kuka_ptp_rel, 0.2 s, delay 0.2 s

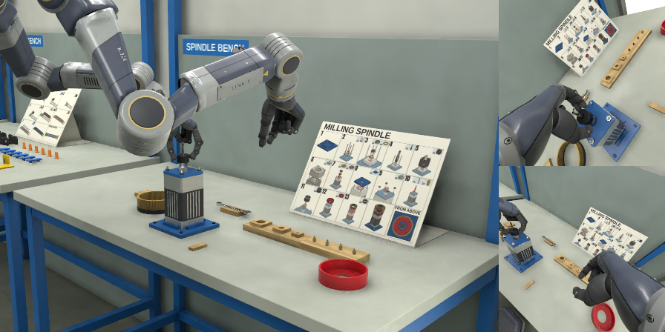R joints 78 41 -57 88 69 -83 -20, 465 -349 1151, -9 33 -94, 97 26 0, 9, tips 15 30 124, 15 65 126, 6 43 74, -10 40 66, -21 39 60. L joints 26 46 -87 86 22 -60 43, 510 0 1057, 0 -1 -100, -93 38 0, 36, tips 15 -21 125, 23 -72 125, 7 -73 126, -10 -40 66, -22 -39 59. Torso joints 843. Base. Camera -478 -1222 1382, 70 68 -22, 70 -71 1

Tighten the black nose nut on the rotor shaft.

R: PTP_REL {A1 -0.03, A2 0.08, A3 0.03, A4 0.10, A5 0.03, A6 -0.07, A7 0.15}
R: GRIP(9.4)
L: PTP_REL {A1 -11.80, A2 1.12, A3 7.67, A4 -7.40, A5 -3.33, A6 -13.98, A7 20.16}
L: GRIP(26.6)
L: SET_thumb({thumb_x 0.7, thumb_y -5.9, thumb_z 0.0})
L: SET_index({index_x 0.0, index_y 4.1, index_z 0.0})
L: SET_middle({middle_x 0.0, middle_y 6.0, middle_z 0.0})
SET_torso({t1 -0.8})
